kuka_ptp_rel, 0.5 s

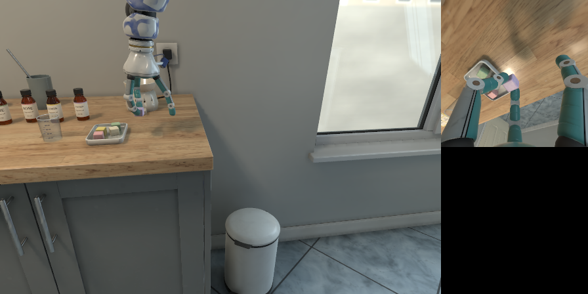R joints 11 27 -19 1 -5 -27 -129, 890 65 992, 7 5 -100, -92 40 -5, 65, tips 0 -20 147, 71 41 146, -16 11 147. Torso joints 738. Camera 283 560 1226, 52 -75 -42, -82 -58 2

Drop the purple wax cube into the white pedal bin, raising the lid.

PTP_REL {A1 -10.07, A2 -0.06, A3 6.45, A4 1.09, A5 0.96, A6 -1.51, A7 14.31}
GRIP(49.9)
